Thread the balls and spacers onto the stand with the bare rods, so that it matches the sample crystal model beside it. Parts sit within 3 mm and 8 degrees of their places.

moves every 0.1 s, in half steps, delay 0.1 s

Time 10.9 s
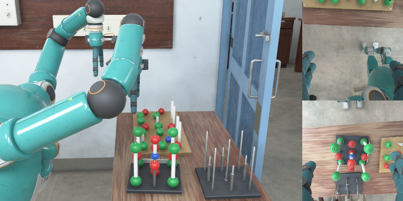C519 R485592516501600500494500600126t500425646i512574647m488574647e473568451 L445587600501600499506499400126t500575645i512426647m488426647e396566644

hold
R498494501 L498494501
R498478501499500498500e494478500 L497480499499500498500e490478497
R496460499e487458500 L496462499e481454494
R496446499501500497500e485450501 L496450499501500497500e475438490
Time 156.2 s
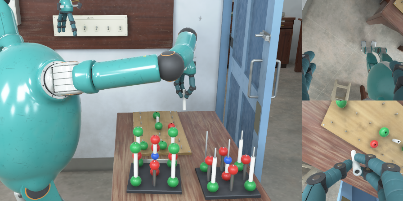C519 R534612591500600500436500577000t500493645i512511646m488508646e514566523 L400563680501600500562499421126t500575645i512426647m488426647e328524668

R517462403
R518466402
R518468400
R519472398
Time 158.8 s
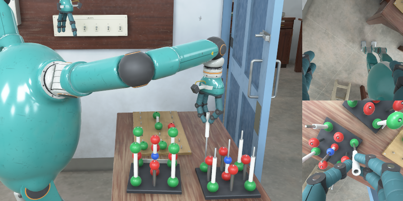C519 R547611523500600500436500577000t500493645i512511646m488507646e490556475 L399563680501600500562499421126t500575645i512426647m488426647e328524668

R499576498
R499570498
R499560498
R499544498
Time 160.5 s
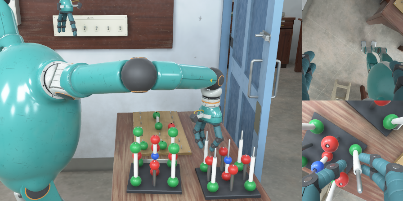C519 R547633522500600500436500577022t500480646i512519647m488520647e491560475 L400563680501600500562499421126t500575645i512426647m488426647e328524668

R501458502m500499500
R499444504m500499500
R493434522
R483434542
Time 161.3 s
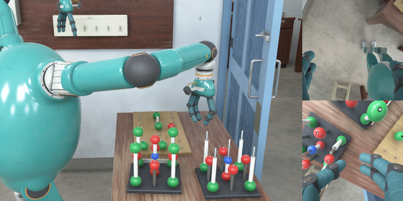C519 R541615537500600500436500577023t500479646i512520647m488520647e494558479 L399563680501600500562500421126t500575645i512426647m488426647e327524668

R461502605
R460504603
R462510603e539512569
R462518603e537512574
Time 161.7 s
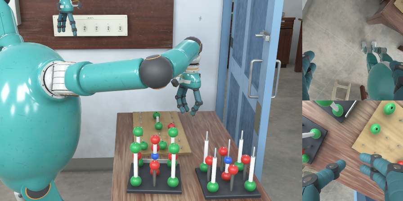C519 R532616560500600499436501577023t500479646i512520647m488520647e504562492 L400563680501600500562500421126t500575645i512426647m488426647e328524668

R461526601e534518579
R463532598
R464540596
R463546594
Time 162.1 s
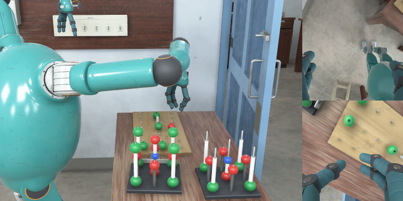C519 R524621582500600499436501577023t500479646i512520647m488520647e512566509 L400563680501600500562500421126t500575645i512426647m488426647e328524668

R465550593
R464554591
R464554589e501530587
R466552589e495526587
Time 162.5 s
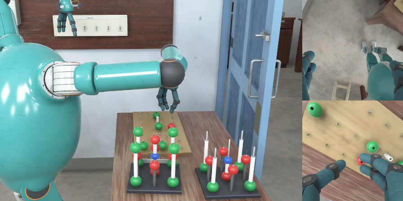C519 R516632603500600499436501577023t500479646i512520647m488520647e515574529 L400563680501600500562500421126t500575645i512426647m488426647e328524668

R469550585
R470546576
R478534559
R485522537
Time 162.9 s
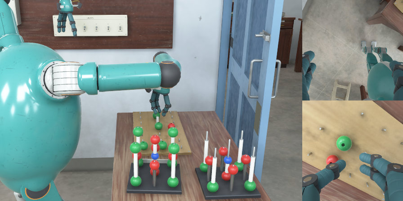C519 R509643622500600499436501577023t500479646i512520647m488520647e513580548 L399563680501600500562500421126t500575645i512426647m488426647e328524668

R493510517
hold
hold
R499516498t500505500i500495500m500496500
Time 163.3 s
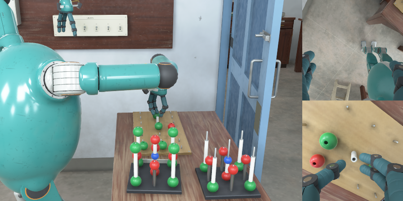C519 R507646627500600500436500577023t500479646i512520647m488520647e511582553 L399563680501600500562500421126t500575645i512426647m488426647e328524668

R499532498m500495500
R499532498t500506500i500494500m500495500
R500522500t500506500i500494500m500495500
R500512500t500505500i500494500m500495500
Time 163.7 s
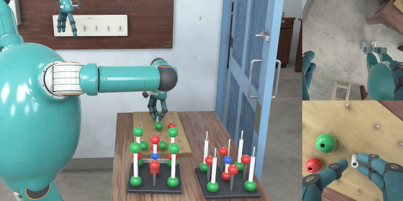C519 R507651627500600500436500577015t500484646i512515647m488516647e511585553 L400563680501600500562499421126t500575645i512426647m488426647e328524668

Rt500505500i500494500m500495500
R500500500t500505500i500494500m500495500
Rt500505500i500494500m500495500
Rt500502499i500498499m500498499
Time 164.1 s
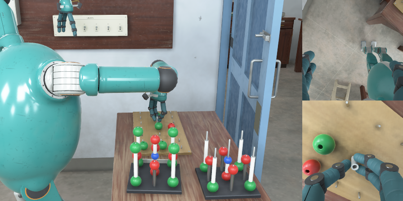C519 R507652627500600500436500577004t500490646i512509647m488511647e511586553 L399563680501600500562499421126t500575645i512426647m488426647e328524668

Rt500505497i500497498m500496498
Rt500507496i500496497m500495497
R500496500
R500474500m500494498
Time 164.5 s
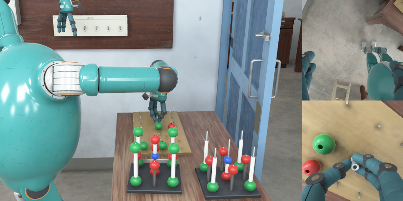C519 R507652627500600500436500577001t500491645i512507646m488510647e511586553 L400563680501600500562499421126t500575645i512426647m488426647e328524668

R502448495t500506498i500496499
R516438467
R530442436500502500500e516460437
R539450418e516462418
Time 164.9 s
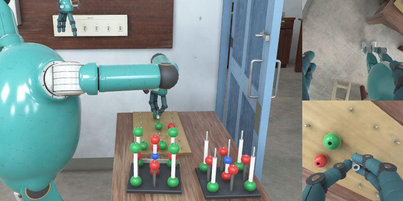C519 R508643624500600500436500577000t500492645i512506646m488511647e512581549 L399563680501600500562499421126t500575645i512426647m488426647e328524668

R544458408498502501500e510470409
R545462406498502501500e504474409
R545462406m500494498
R543462406500502500500t500504499i500499500m500495499
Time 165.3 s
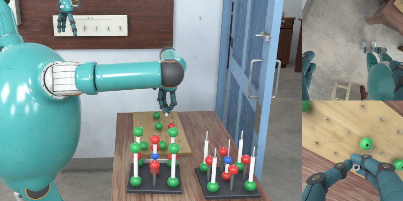C519 R517633604500600500438500578000t500492645i512504645m488511647e515574529 L400563680501600500562499421126t500575645i512426647m488426647e328524668

R543462406
R545462406498504501500m500495498
R545462406t500504498
R546462407
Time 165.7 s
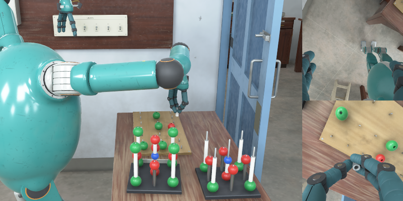C519 R527625583500600500439500579000t500492646i512504646m488511648e512569510 L400563680501600500562499421126t500575645i512426647m488426647e328524668

R545462406500502500500
R543464406e470474439
R545464406500502500500e468472446
R544468404
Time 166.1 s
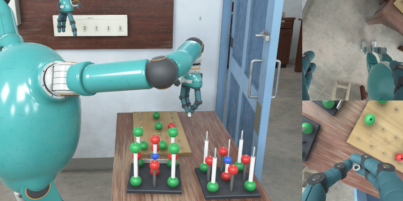C519 R537616562500600500440500580000t500492645i512504646m488511647e506563495 L400563680501600500562499421126t500575645i512426647m488426647e328524668

R544472402498502501500
R546482401498504501500
R548484400
R547490399499502498500
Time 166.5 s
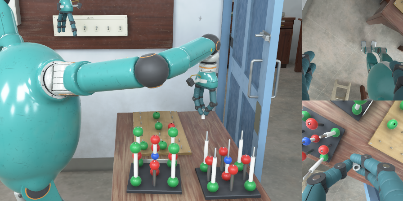C519 R547610541499600500442499581000t500492645i512504646m488511647e499560485 L399563680501600500562499421126t500575645i512426647m488426647e328524668

R546494401497502499500
R543498406
R540500414500502500500
R530500434499502498500
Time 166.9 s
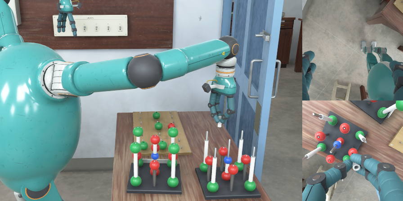C519 R557609519500600500443500582000t500492645i512504646m488511647e495559480 L399563680501600500562499421126t500575645i512426647m488426647e328524668

R519500457
R509500482
R502500495
hold
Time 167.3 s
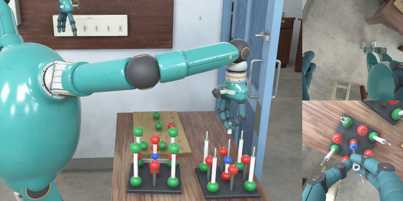C519 R562609509500600500443500582000t500492645i512504646m488511647e494559479 L399563680501600500562499421126t500575645i512426647m488426647e328524668

hold
R501514502
R500526500
R498530501
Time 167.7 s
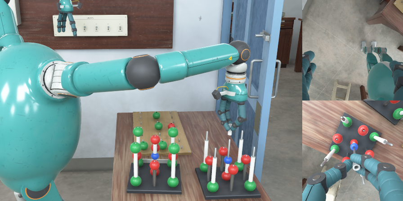C519 R562611509500600500443500582000t500492645i512504646m488511647e494559479 L399563680501600500562499421126t500575645i512426647m488426647e328524668

R500528500
R502528499
R501534497m500494498
R501548497t500504498
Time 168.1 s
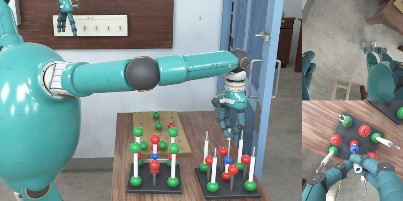C519 R562617509501600500444500583000t500494645i512503645m488509646e494560478 L399563680501600500562499421126t500575645i512426647m488426647e328524668

R501558497t500504498i500500499
R499556498
R497544499t500503499i500499500m500498500
R498520501t500501500i500500501m500500501
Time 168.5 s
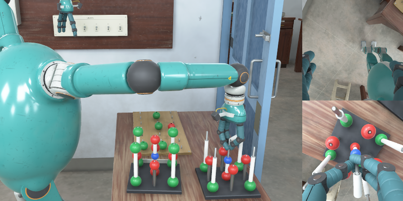C519 R563628509500600500444500583000t500496643i512503645m488505645e495562478 L400563680501600500562500421126t500575645i512426647m488426647e328524668

R498506501t500499501i500501501m500501501
hold
Rt500501500
Rt500501500
Rt500485505i500516505m500516505
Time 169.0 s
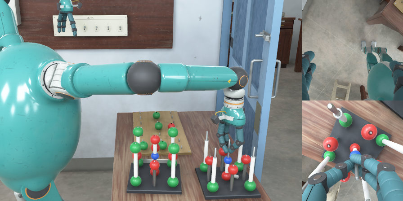C519 R562629509500600500444500583000t500495644i512504646m488505646e495563478 L400563680501600500562499421126t500575645i512426647m488426647e328524668

Rt500458508i500543507m500544507
Rt500436502i500565501m500556504
Rt500446497m500546499
Ri500535493m500534493
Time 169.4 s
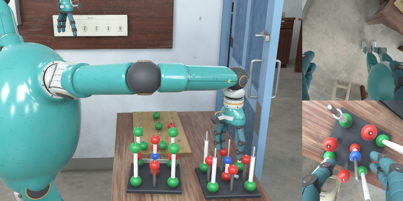C519 R562630509500600500443500583085t500448652i512551653m488549653e495563478 L399563680501600500562499421126t500575645i512426647m488426647e328524668

Rt500484494
Rt500492497i500506498
Ri500502499
Rt500499500
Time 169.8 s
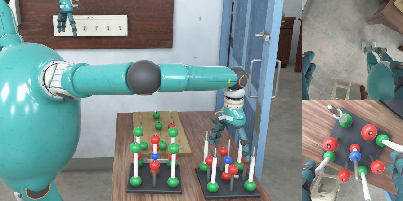C519 R562629509500600500444500583126t500424645i512574647m488573647e495563478 L399563680501600500562499421126t500575645i512426647m488426647e328524668

Rt500501500
hold
R500498500t500501500
R500488500
R500478500
R500474500
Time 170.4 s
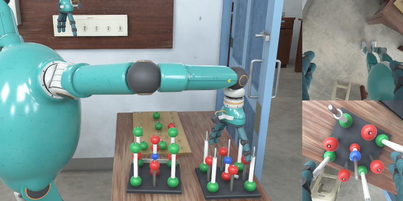C519 R562628509500600500443500582126t500425645i512574647m488573647e495562478 L400563680501600500562499421126t500575645i512426647m488426647e328524668

R500474500
R500474500
R500474500
R500474500
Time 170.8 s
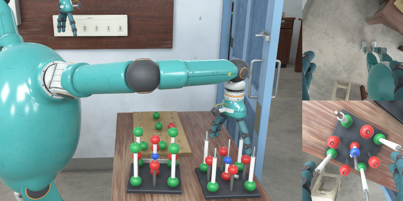C519 R562623509500600500444500583126t500425645i512574647m488573647e494561478 L399563680501600500562499421126t500575645i512426647m488426647e328524668

R501474502
R499474503501500502500
R498476505
R496482514501496504500e505492509 Le499500498
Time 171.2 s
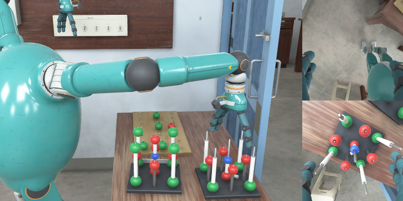C519 R562617509500600500444500583126t500425645i512574647m488573647e494560478 L399563680501600500562499421126t500575645i512426647m488426647e328524668

R495488521502494506500
R493494522503494508500
R491498522503494508500
R492500524505494507500
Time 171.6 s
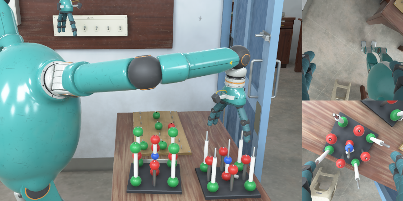C519 R561614513496600501441497580126t500425645i512574647m488573647e496560480 L400563680501600500562500421126t500575645i512426647m488426647e328524668

R492500524504494505500
R493500522502494506500
R492500524503494508500
R492502524505494507500
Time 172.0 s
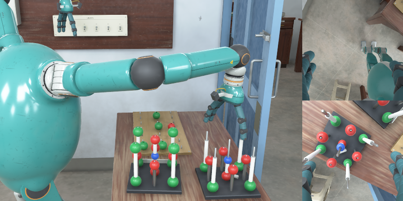C519 R559614518491600503437492577126t500425645i512574647m488573647e498561482 L399563680501600500562499421126t500575645i512426647m488426647e328524668

R492502524505494507500
R491504522503494508500
R491506522502494506500
R493510522504496505500
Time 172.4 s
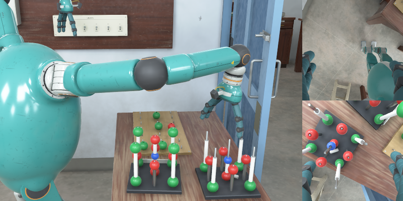C519 R557614523486599505434486574126t500425645i512574647m488573647e500562485 L399563680501600500562499421126t500575645i512426647m488426647e328524668

R492514520504496505500
R495518517502496506500
R496520512501496504500
R498522507
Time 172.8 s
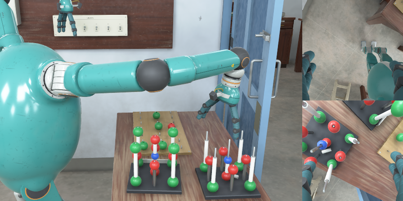C519 R555617527482598507432482572126t500425645i512574647m488573647e501563486 L399563680501600500562499421126t500575645i512426647m488426647e328524668

R499522504
R499524503501500502500
R500524500
R500524500
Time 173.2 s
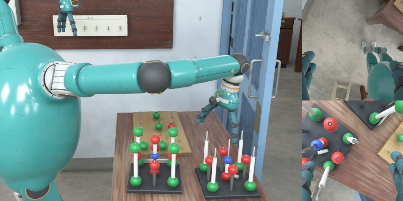C519 R555622529480598507432481571126t500425645i512574647m488573647e502565487 L399563680501600500562499421126t500575645i512426647m488426647e328524668

R500522500
R500512500
hold
hold
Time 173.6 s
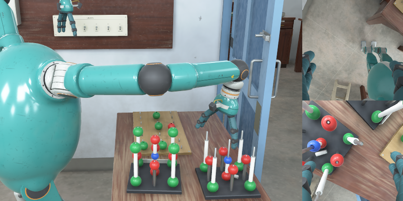C519 R555626529480598507432481571126t500425645i512574647m488573647e502566487 L400563680501600500562499421126t500575645i512426647m488426647e328524668

R501518497497498499500
R503536497495496498500
R501542497492494496500
R501540497492494494500
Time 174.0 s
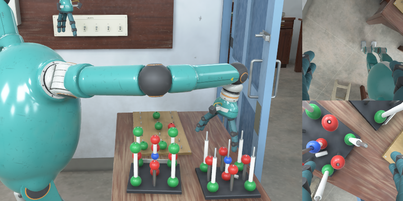C519 R555630528481598505431483570126t500425645i512574647m488573647e502567487 L399563680501600500562499421126t500575645i512426647m488426647e328524668

R499538496490494495500
R497536497490494495500
R497532497490492495500
R498528494488494496500
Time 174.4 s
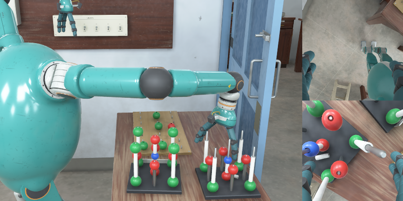C519 R555639527485599497427490568126t500425645i512574647m488573647e503570488 L399563680501600500562499421126t500575645i512426647m488426647e328524668

R500526494490494495500
R500524494490494495500
R500522494490496497500
R500522494491496499500e505502509
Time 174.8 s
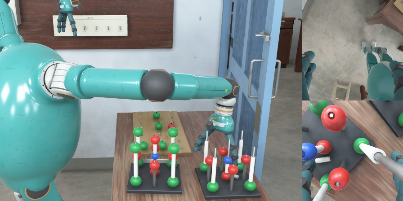C519 R555645526488599488424499565126t500425645i512574647m488573647e504571488 L400563680501600500562499421126t500575645i512426647m488426647e328524668

R499524492490496497500
R501522491490498497500
R503522490491500499500
R503518490494502500500
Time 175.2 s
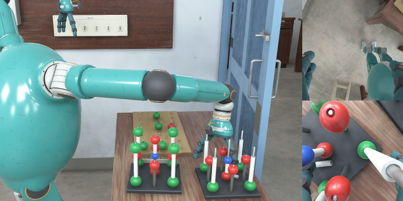C519 R555650524490598481422504563126t500425645i512574647m488573647e505572490 L399563680501600500562499421126t500575645i512426647m488426647e328524668

R501512496
R499504498
hold
hold
